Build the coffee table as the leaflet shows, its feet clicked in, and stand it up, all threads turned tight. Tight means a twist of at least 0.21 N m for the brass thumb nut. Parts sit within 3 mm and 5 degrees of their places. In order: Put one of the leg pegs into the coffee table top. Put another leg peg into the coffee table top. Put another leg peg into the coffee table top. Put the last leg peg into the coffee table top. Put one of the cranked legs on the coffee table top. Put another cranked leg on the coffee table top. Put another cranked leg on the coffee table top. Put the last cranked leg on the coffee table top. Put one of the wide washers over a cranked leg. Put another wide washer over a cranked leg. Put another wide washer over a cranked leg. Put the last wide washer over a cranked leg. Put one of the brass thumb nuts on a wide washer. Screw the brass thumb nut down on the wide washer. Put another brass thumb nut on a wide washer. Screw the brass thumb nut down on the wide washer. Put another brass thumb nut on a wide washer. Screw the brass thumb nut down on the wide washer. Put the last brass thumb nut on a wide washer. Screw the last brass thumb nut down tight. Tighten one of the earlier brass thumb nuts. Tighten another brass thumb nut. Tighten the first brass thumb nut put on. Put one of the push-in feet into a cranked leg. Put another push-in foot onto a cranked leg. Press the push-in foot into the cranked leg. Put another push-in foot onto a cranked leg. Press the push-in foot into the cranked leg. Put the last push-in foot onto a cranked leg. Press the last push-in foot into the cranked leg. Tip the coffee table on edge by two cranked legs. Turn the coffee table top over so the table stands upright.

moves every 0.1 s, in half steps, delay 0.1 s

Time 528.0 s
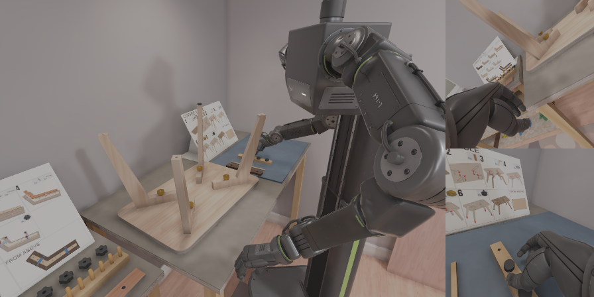C523 R544638556446584497495501600021t513516604i513563606m505536562r492534555l482533550e615567487 L515636361480598504595520475013t513473604i517448606m503448605r489448602l477446592e561539312

hold
hold
R490510498
R484518501
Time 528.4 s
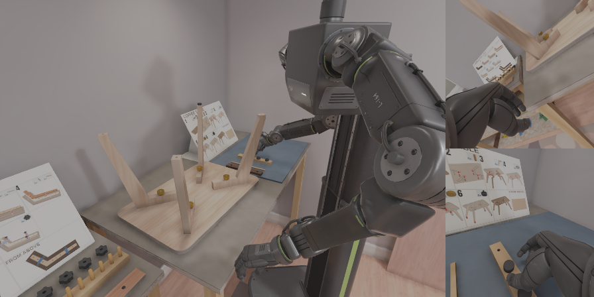C523 R544638556446584497495501600021t513516604i513563606m505536562r492534555l482533550e616567487 L515636361480598504595520475013t513473604i517448606m503448605r489448602l477446592e561539312

R478524499
R480526500e490504527
R484520497e498500526
Re505494524
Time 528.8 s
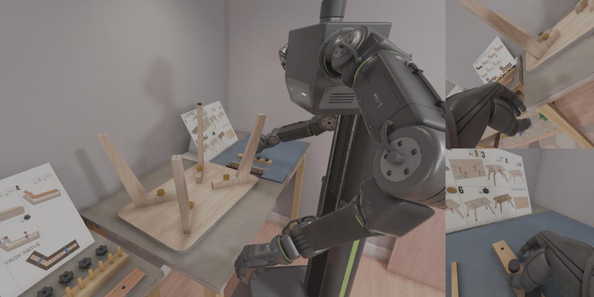C523 R541642557446584497495501600021t513516604i513563606m505536562r492534555l482533550e612569488 L515636361480598504595520475013t513473604i517448606m503448605r489448602l477446592e561539312

hold
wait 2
Rt500502500i500496500
Rt500505500i500494500
Ri500494500
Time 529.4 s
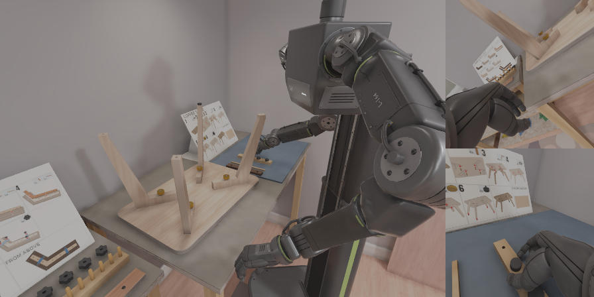C523 R541643557446584497495501600020t513517604i513562606m505536562r492534555l482533550e612570489 L515636361480598504595520475013t513473604i517448606m503448605r489448602l477446592e561539312

Rt500504500
Rt500503500i500499499
Rt500503500
Rt500504500
hold
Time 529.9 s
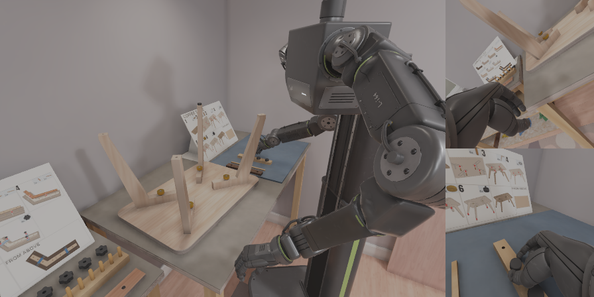C523 R541643557446584497495501600012t513523605i513560605m505536562r492534555l482533550e612570489 L515636361480598504595520475013t513473604i517448606m503448605r489448602l477446592e561539312

Rt500499500
Rt500504499i501495499
Rt500507498i501492499m500500498r500500498l501500498
Rt500507498m500500497
Rt500508498i501492499r500500497
Rt500509498i501491498m500500497l500500498
Rt500510497i501489497r500500498
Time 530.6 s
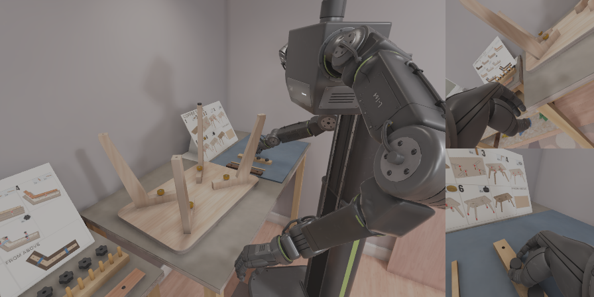C523 R541643557446584497495500600012t513523604i513559605m506537559r492534553l483533548e612570488 L515636361480598504595520475013t513473604i517448606m503448605r489448602l477446592e561539312

Rt500511497m500500497r500500498l500500498
hold
Rm500500497r500500498l501501498
hold
R498492498m500500498r500500498l500501498
R498476498e529476527
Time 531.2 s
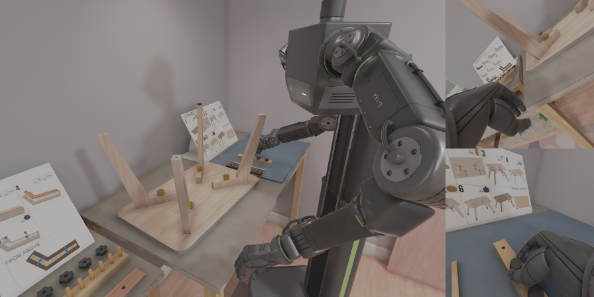C523 R541643557446584497495500600011t514523604i513558605m506537554r492534550l483534545e612570488 L515636361480598504595520475013t513473604i517448606m503448605r489448602l477446592e561539312

R495452495500498500500e540466533
R490434490500494502500t501505499i501495499m500501499r500501499l500501499e547456537
R469422473496486501500t501507498i501494499
R442418449491472502500t501508498i501492499
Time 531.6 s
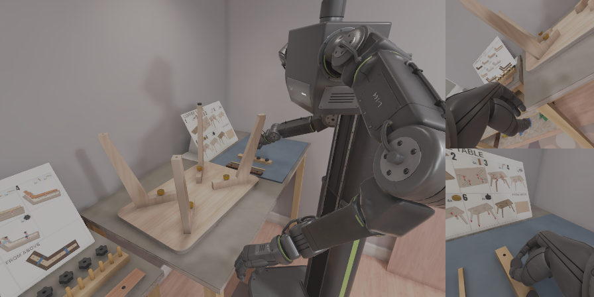C523 R540634556446584496493501600007t513526604i513555604m506537553r492534548l482534543e616566490 L515636361480598504595520475013t513473604i517448606m503448605r489448602l477446592e561539312

R418420425489460502500t501509498i501491498r499501499
R404422414487454503500
R399422411487452503500t501510497i501489497
R397422410487452503500t501511497r500501499
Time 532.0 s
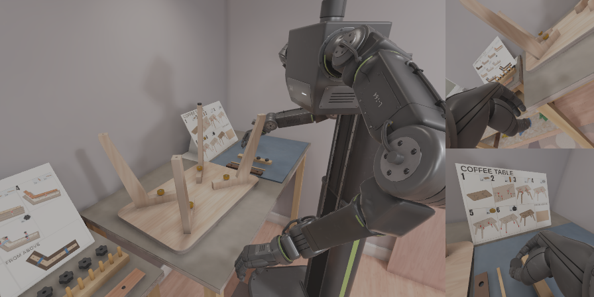C523 R527620544448583479472506596007t513527604i513555605m506538553r491535547l482535543e621560500 L515636361480598504595520475013t513473604i517448606m503448605r489448602l477446592e561539312

R394424412487452503500
R390426413487452505500
R387428416487454505500
R383430417489456506500
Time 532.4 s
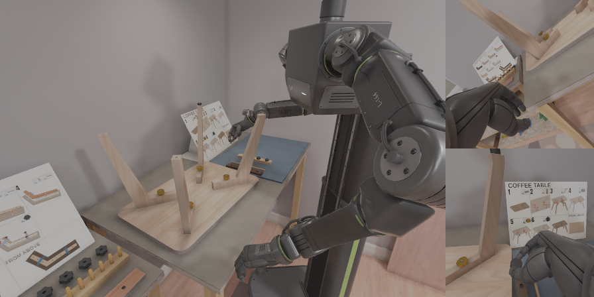C523 R509606529454579460447512584007t513527604i513555605m506538553r492536547l482535543e616558517 L515636361480598504595520475013t513473604i517448606m503448605r489448602l477446592e561539312

R380432419491458504500
R378432421493460505500
R376434422495464505500
R373436424494468507500
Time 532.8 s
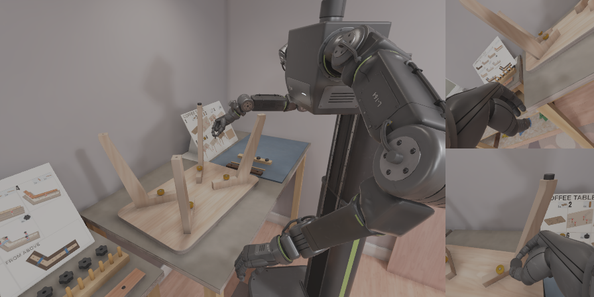C523 R490594515464576446428514568007t513527604i513555605m506538553r492536547l482535543e598560533 L515636361480598504595520475013t513473604i517448606m503448605r489448602l477446592e561539312

R371438425497470505500
R371440425499474506500
R369442425501478506500
R370444421503482507500e361494499
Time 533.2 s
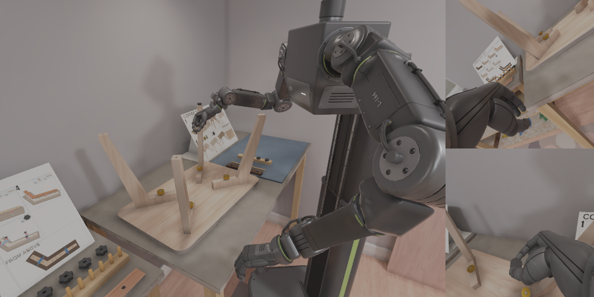C523 R467582500472574439416513553007t513527604i513555605m506538553r492536547l482535543e565563540 L515636361480598504595520475013t513473604i517448606m503448605r489448602l477446592e561539312

R371446417503484505500e362492485
R373446415505486505500
R376448412505490505500
R377448408507492504500
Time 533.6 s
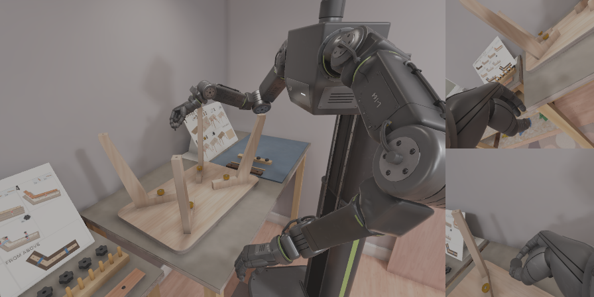C523 R448574488476575438412510546007t513527604i513555605m506538553r492536547l482535543e545563535 L515636361480598504595520475013t513473604i517448606m503448605r489448602l477446592e561539312

R380448402509496504500
R380448401509498504500
R383448397509498504500
R386450394512500503500
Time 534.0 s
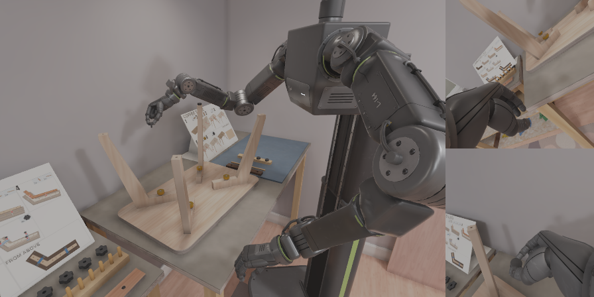C523 R429565472477577441410506544007t513527604i513555605m506538553r492536547l482535543e522561520 L515636361480598504595520475013t513473604i517448606m503448605r489448602l477446592e561539312

R388450392512500503500
R389450390512502503500
R395458391512502503500e421410409
R401472399512502503500e433404414
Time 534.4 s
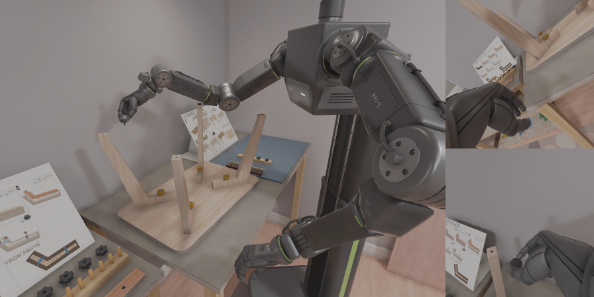C523 R410557454477581446410503544007t513527604i513555605m506538553r492536547l482535543e504550501 L515636361480598504595520475013t513473604i517448606m503448605r489448602l477446592e561539312

R421494422510504502500e455422433
R449518452
R472528478
R485524493
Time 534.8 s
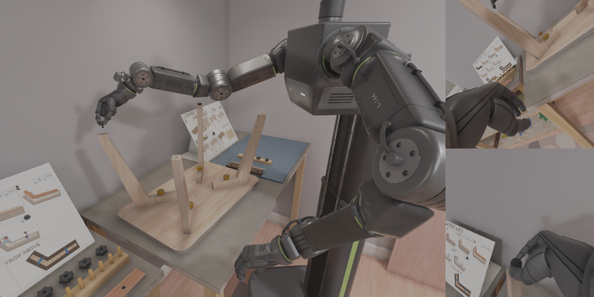C523 R399557442476584451411501545007t513527604i513555605m506538553r492536547l482535543e495536486 L515636361480598504595520475013t513473604i517448606m503448605r489448602l477446592e561539312

Rt501506498i501492498
Rt501503499i501495499m500500501r500500501l500500501
Rm500500502r500500502
Ri501496499r500499502l500499502
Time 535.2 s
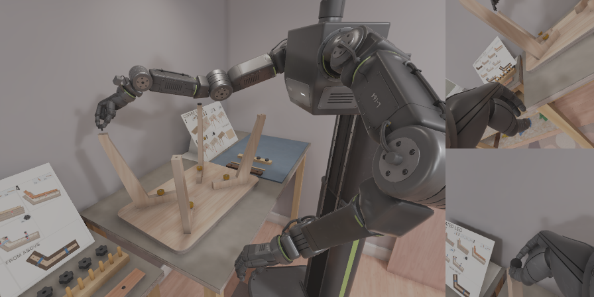C523 R398558442475583451411500545008t514526604i513555605m506537553r492536547l482535543e495536485 L515636361480598504595520475013t513473604i517448606m503448605r489448602l477446592e561539312

Rm500500502r500499502
R495508497
R494512499
R493516496
R493516496
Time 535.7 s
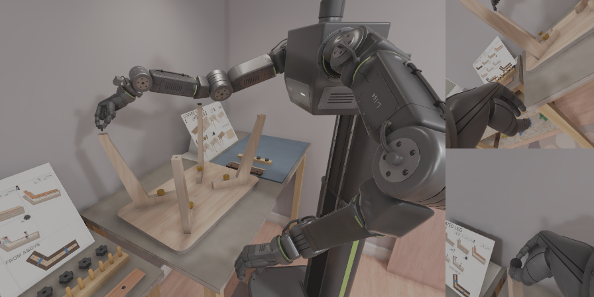C523 R398559442475583451411500545008t514526604i513555605m506537555r492535550l482534545e495536485 L515636361480598504595520475013t513473604i517448606m503448605r489448602l477446592e561539312

R493514496
R495512497
R495512497
R495512497
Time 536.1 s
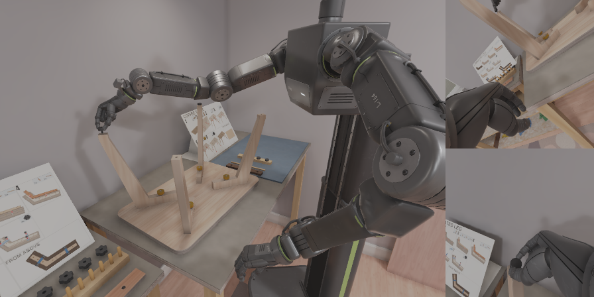C523 R398561442475583451411500545008t514526604i513555605m506537556r492535550l482534545e495537484 L515636361480598504595520475013t513473604i517448606m503448605r489448602l477446592e561539312

R493512496
R493512496
R493514496
R495518497
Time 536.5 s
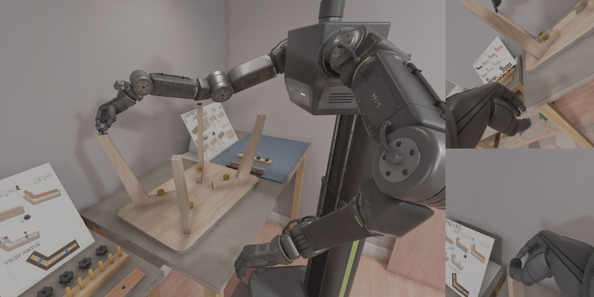C523 R398562442475583451411500545008t514526604i513555605m506537556r492535550l482534545e496537484 L515636361480598504595520475013t513473604i517448606m503448605r489448602l477446592e561539312

R495518497
R493516496
R493512496
Ri500495499
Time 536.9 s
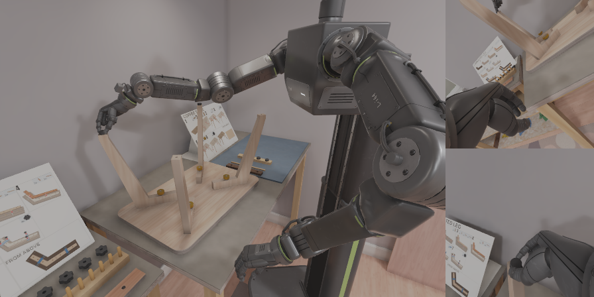C523 R398564442475583451411500545008t514526604i513555605m506537556r492535550l482534545e496538484 L515636361480598504595520475013t513473604i517448606m503448605r489448602l477446592e561539312

Rt499506499i500494499
R493504496t499507498i500492498m500500499r500501499
Rt499508498i501492498m500500498r500501498l500501499
hold
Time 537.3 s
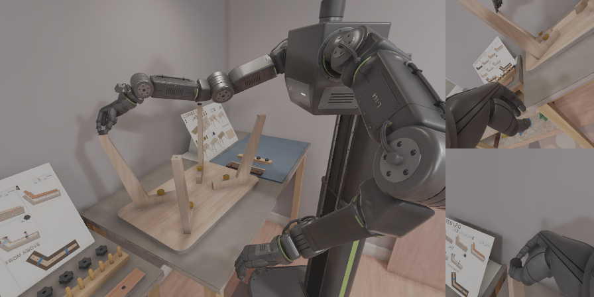C523 R398564442475583451411500545007t514526604i513555605m506537555r492535549l482534545e496538484 L515636361480598504595520475013t513473604i517448606m503448605r489448602l477446592e561539312

Rt500508498l500501498
Rm500500499
hold
Rt500506499i501494499
Rt500502500i500498500
Rt500499500i500501500m500500501l500500501
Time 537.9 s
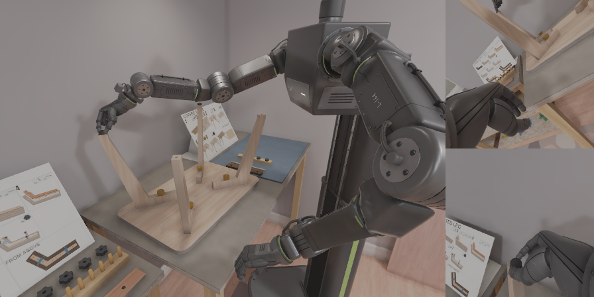C523 R398564442475583451411500545008t514526604i513555605m506537553r492536548l481535543e496538484 L515636361480598504595520475013t513473604i517448606m503448605r489448602l477446592e561539312

Rt500499500i500501500
Rt500498500i500502500
Rt500497500i500503500
Rt500496500i500503500
Rt500496500m500499502r500500501l500500501
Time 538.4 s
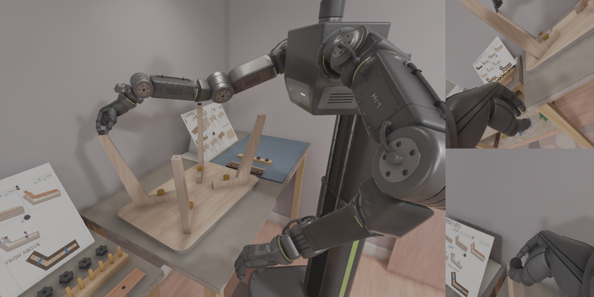C523 R398564442475583451411500545011t514523605i513557605m506537554r492536548l481535544e496538484 L515636361480598504595520475013t513473604i517448606m503448605r489448602l477446592e561539312

Rt499497500m500499505r500499504l500500502
Rt499498500m500500505r500499503l501498504
R493500496m500500505r500498503l501499503
R492490498m500500504r500498503l501498503
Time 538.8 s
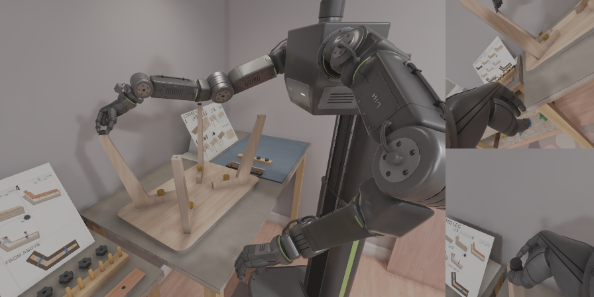C523 R398564442475583451411500545016t513520605i513559605m506536558r492535551l481534546e496538484 L515636361480598504595520475013t513473604i517448606m503448605r489448602l477446592e561539312

R490480500502500498500l501499502
R490482500r500500502l500499502
hold
Rr500500501l500500501
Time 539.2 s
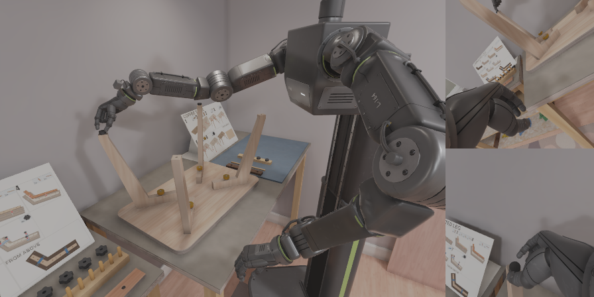C523 R398561443475584451411500545016t513519605i513560605m506536562r492533554l482533549e495536484 L515636361480598504595520475013t513473604i517448606m503448605r489448602l477446592e561539312

Rr500500501
hold
Rr500501501
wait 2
R493506496
hold
R493506494
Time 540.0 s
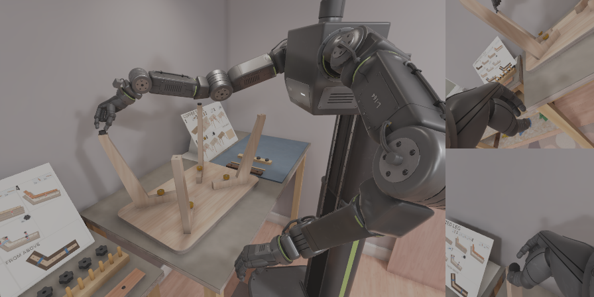C523 R398561443476584452411500545016t513519605i513560605m506536562r492534555l482533550e495536484 L515636361480598504595520475013t513473604i517448606m503448605r489448602l477446592e561539312

hold
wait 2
Rt500504500i500497500
Rt500506500i500495500
hold
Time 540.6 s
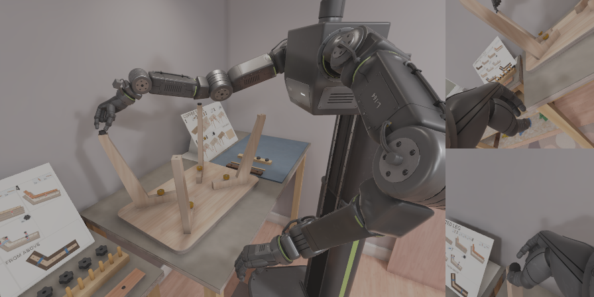C523 R398561443476584452411500545015t513520605i513559605m506536562r492534555l482533550e495536484 L515636361480598504595520475013t513473604i517448606m503448605r489448602l477446592e561539312

Rt500505500i500495500
Rt500505500i500495500
Ri500495500
Rt499505500i500495500
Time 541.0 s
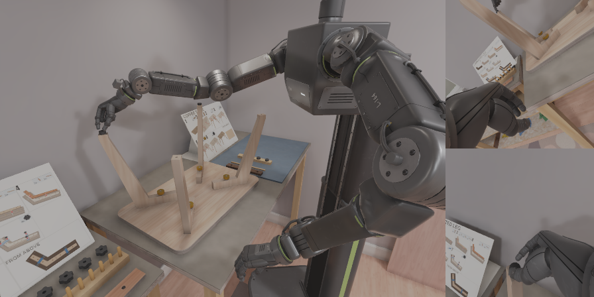C523 R398561443476584452411500545006t513526605i513553605m506536562r492534555l482533550e495536484 L515636361480598504595520475013t513473604i517448606m503448605r489448602l477446592e561539312

Rt500505500i501495500
Rt500505500i501495500
Rt500505500i501495500
Rt500505500i501495500
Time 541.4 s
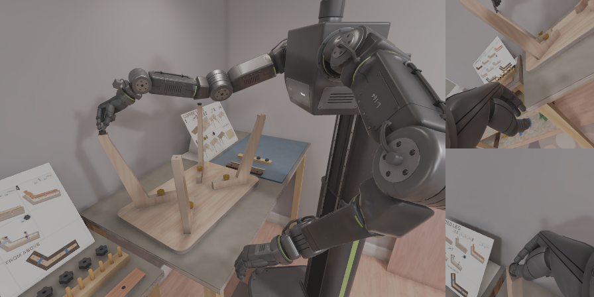C523 R398561443476584452411500545000t513532605i514547606m506536562r492534555l482533550e495536484 L515636361480598504595520475013t513473604i517448606m503448605r489448602l477446592e561539312

Rt500506498i501494498
R493506496t501513495i502487495m500500498r500500498l500501498
R493510496t501509497i501492497m500500497l501500498
R493514496t500503500i499499500r500500497l501500498
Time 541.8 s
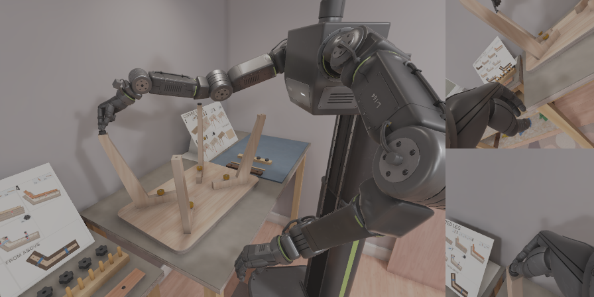C523 R398561443475584452411500545000t513534605i515542605m506536562r492534555l482533549e495536484 L515636361480598504595520475013t513473604i517448606m503448605r489448602l477446592e561539312

R493520496t500504499i500499500m500500499r500500499l500500499
R493524496t500506498i501496498
R491528496t500508497i502492497
R489530496t499513495i502487495m500500499r500500499
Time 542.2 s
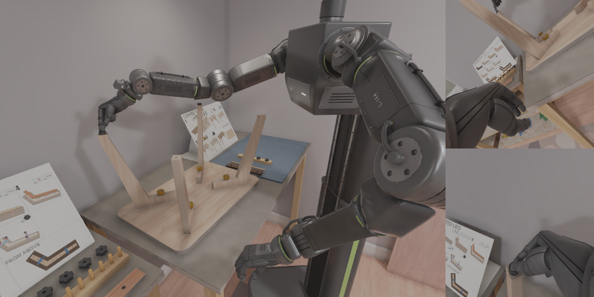C523 R398561443475584451411500545000t515535605i515543606m506536559r492534553l482533547e495536484 L515636361480598504595520475013t513473604i517448606m503448605r489448602l477446592e561539312

R489534496t498511496i501489496m500500498r500501498l500501499
R489538494500500498500t497505499i499496499
R487542493t497510497i500491497m499500500r499500500
R487548493t498513495i502487495m499500500r499500500
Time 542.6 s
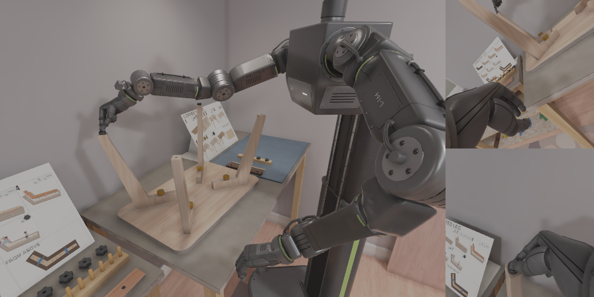C523 R398562443474583451411499545000t516536605i514543605m506537558r492535551l482534547e495537483 L515636361480598504595520475013t513473604i517448606m503448605r489448602l477446592e561539312

R487552493t497511496i501489496m500500499r500500499l501500499
R485556493t496510496i500490496 L493506496
R481514494500500498500
Rt496507498i501493498
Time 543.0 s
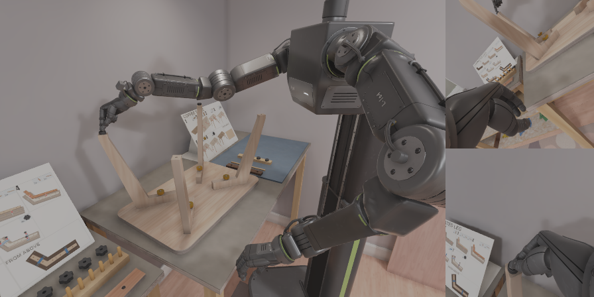C523 R399562443474583450410498545000t517536605i514543605m505537557r492535551l482534546e495537483 L516636361480598504595520475013t513473604i517448606m503448605r489448602l477446592e560539312

Rt496502499i500499500m500500502r500500502l500499502
R487516495m500500504r500499503l500499503
Rt496510497i501494498
Rt497517494i502487495m500501500r499500500l500501500
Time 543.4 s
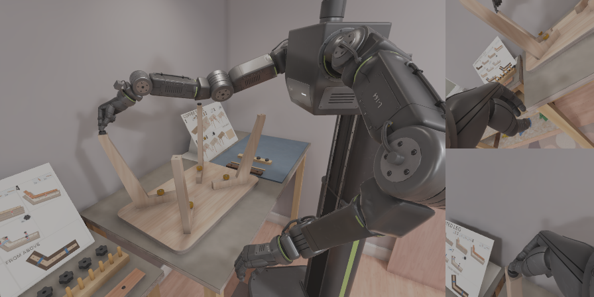C523 R397562443474583450410499544000t517533605i514542605m505536559r492534552l482533547e495537484 L515636361480598504595520475013t513473604i517448606m503448605r489448602l477446592e561539312

R491506496500500500500m500500497r500500498l500500498
Rt497510496i500493497l500500498
Rt496508497i497495498m500500499r500501499
Rt497513496i498490496
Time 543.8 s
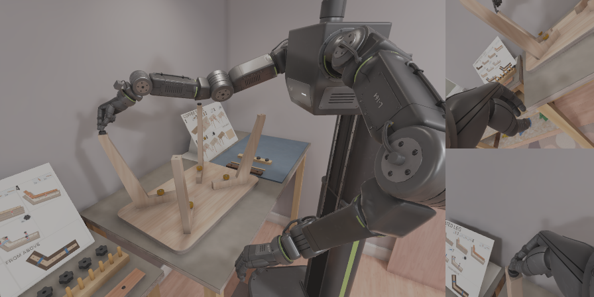C523 R397562443474583450410499544000t516534605i518542606m505537558r492534552l482533547e495537484 L515636361480598504595520475013t513473604i517448606m503448605r489448602l477446592e561539312

Rt499519492i502483492m500500499r500501499l500501499
Rt498514495i502487495m500500498r500501498
R495502497t498511496i502490496
hold
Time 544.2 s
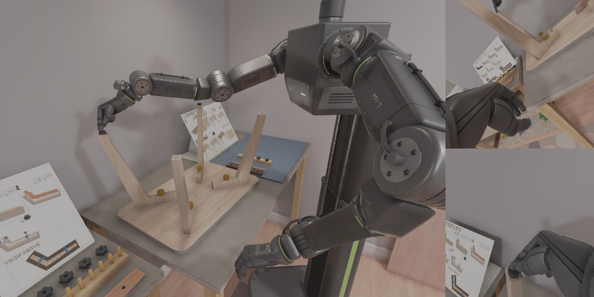C523 R397562443474583450410499544000t516536605i514543606m505537556r492535550l482534546e495537484 L515636361480598504595520475013t513473604i517448606m503448605r489448602l477446592e561539312

Rt498508496i501492497
Rt497501499i499502501m500500503r500499502l501499502
Rt498501499m500500504r500499504l501499503
Rt498499499i499504501m500500504
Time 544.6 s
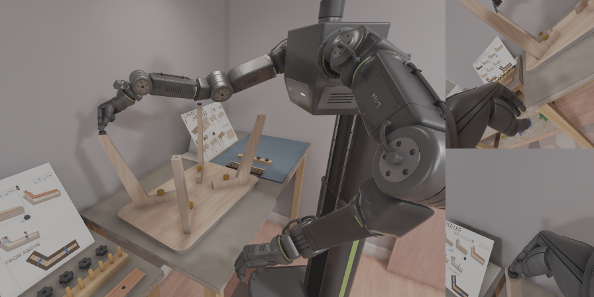C523 R397561443474583450410499545000t515533605i514542605m505537556r492535550l482534546e495537484 L515636361480598504595520475013t513473604i517448606m503448605r489448602l477446592e561538312

Rt499492500i499510502m500500503r500499502
R493506496t499484500i499519501m500500503r500500502l500500502
Rt500483499i499521500
Rt499485499i499513498r500500502
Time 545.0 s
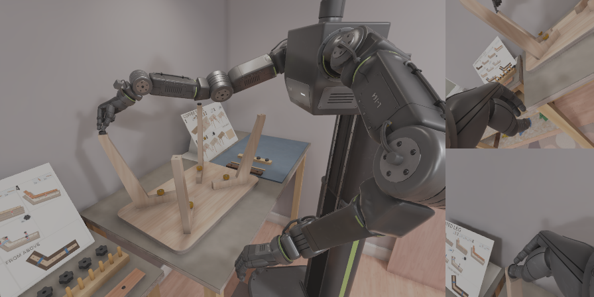C523 R397561443474583450410499545004t513527605i513551607m505537561r492534554l482533549e495537484 L515636361480598504595520475013t513473604i517448606m503448605r489448602l477446592e561538312

Rt500494499
Rt500499500i500501499
hold
R495498497i500499500
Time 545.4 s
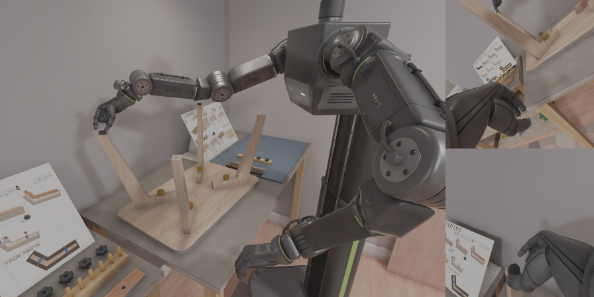C523 R397561443474583450410499545023t513515604i512564605m505537562r492534556l482533550e495537484 L515636361480598504595520475013t513473604i517448606m503448605r489448602l477446592e561539312

R497486495503502497500
R509478504501502496500t500501500i500499500
R530476521498502500500
R555490547491502502500
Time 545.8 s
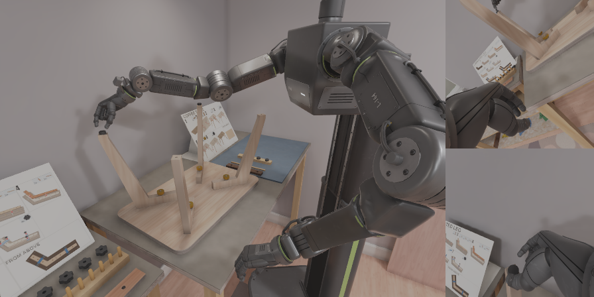C523 R399558443475583451411500545022t513515604i513563605m505537562r492534556l482533550e495537485 L515636361480598504595520475013t513473604i517448606m503448605r489448602l477446592e561538312

R582510575485502503500
R599528593483504504500
R609538601481504504500
R611544600481506504500e617572640
